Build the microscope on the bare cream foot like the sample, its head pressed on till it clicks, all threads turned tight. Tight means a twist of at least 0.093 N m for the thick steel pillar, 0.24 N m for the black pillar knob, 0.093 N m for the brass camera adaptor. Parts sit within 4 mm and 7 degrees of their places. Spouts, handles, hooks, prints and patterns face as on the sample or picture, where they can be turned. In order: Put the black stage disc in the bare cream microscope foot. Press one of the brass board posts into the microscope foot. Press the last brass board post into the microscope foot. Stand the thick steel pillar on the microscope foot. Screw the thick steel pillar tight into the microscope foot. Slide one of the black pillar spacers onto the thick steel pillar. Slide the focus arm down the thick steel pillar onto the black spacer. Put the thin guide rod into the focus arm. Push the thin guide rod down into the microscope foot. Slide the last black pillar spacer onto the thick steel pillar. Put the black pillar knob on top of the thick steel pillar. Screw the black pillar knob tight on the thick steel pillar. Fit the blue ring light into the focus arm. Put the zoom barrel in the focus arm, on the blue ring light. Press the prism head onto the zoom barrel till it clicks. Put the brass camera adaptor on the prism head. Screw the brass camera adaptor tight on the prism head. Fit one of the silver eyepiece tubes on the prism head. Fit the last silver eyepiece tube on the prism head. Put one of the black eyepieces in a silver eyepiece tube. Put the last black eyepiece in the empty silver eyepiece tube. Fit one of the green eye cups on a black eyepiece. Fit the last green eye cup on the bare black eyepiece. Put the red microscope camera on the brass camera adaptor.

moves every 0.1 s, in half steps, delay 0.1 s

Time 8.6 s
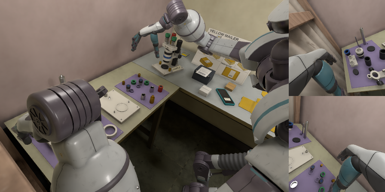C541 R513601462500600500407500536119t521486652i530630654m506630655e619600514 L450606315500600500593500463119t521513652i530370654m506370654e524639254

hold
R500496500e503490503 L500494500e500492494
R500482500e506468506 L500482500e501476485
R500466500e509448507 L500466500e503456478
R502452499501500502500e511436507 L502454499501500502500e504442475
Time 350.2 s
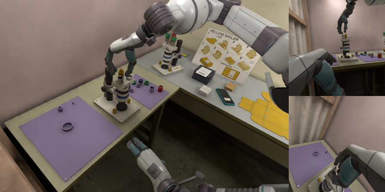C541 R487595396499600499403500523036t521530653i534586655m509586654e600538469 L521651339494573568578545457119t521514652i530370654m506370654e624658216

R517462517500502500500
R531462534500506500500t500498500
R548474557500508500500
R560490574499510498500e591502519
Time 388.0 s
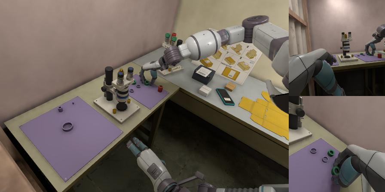C541 R524655466501600500417501555027t521532653i534578655m509581654e651556472 L521651339494573568578545457119t521514652i530370654m506370654e624658216

Rt500499500i499499499m500495500
Ri499500499m500495500
Rt501502500i500497499m500501500
Rt501507499i500495500m500500499
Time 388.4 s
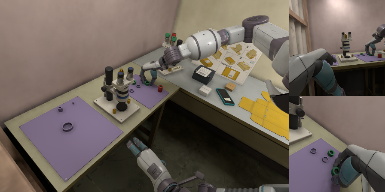C541 R524655466501600500417501555026t521530653i534577654m509576655e651556472 L521651339494573568578545457119t521514652i530370654m506370654e624658216

Rt501510498i500494499m500500499
Rt500508499i499495499m500498499
R500498500t501506499i499496499
R500488500t501506499i499495499
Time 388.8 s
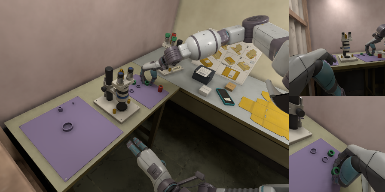C541 R524655466501600500417501555024t521532653i534576655m509577654e651556472 L521651339494573568578545457119t521514652i530370654m506370654e624658216

R500474500t502508498
R500454500
R499436498500498500500i499494498m500497499
R499418498
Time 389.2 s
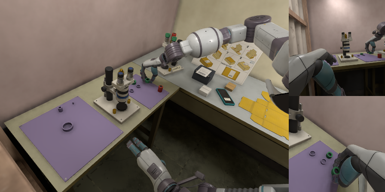C541 R524646466500600500416501555023t521533653i534577655m509577654e654554471 L521651339494573568578545457119t521514652i530370654m506370654e624658216

R497404497500498500500
R495398491500496500500
R491398482500494500500t502509498i499494498
R486400471t502510498i499493498
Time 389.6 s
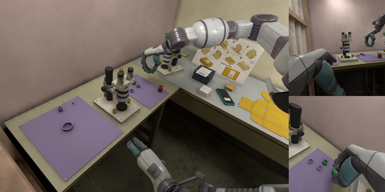C541 R523625464500600500415500552023t521532653i534576655m509577654e658552471 L521651339494573568578545457119t521514652i530370654m506370654e624658216

R480404460499496498500e480480505
R473412448499494498500e468478507
R468420439500494500500i498493498e456476507
R464432428500494500500e445478507
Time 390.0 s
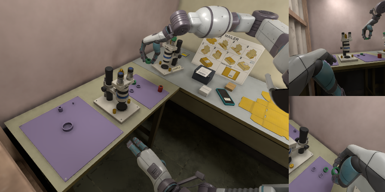C541 R517607454500600500413500549023t521533653i534576655m509577654e652547472 L521651339494573568578545457119t521514652i530370654m506370654e624658216

R462438422500494500500e439476507
R460450417499494498500e430476506
R459456413500494500500e422476502
R456460410500494500500e419474499
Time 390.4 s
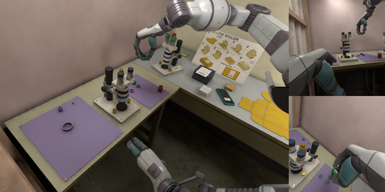C541 R509595437500600500411500546023t521533653i534576655m509577654e638542473 L521651339494573568578545457119t521514652i530370654m506370654e624658216

R456460410498494501500e416472496
R456462410498494501500e414470492
R456462412500494500500
R457466409
